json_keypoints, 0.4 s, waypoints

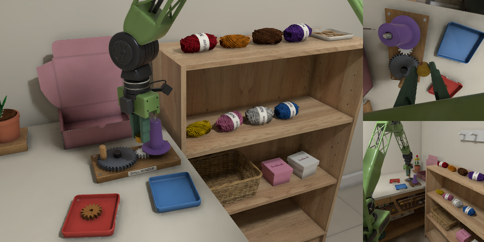R 770 -78 108, 0 1 -100, -91 42 1, 27. Base. Camera 408 573 531, 32 -84 -45, -94 -35 -1
{"arm": {"points": [770.3, -78.6, 227.7, 790.9, -87.6, 107.5, 748.4, -67.9, 107.9]}, "base": [0.0, 0.0, 0.000]}

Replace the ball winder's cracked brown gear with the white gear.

{"arm": {"points": [769.3, -113.0, 257.9, 779.0, -110.7, 137.9, 759.3, -114.5, 137.9]}}
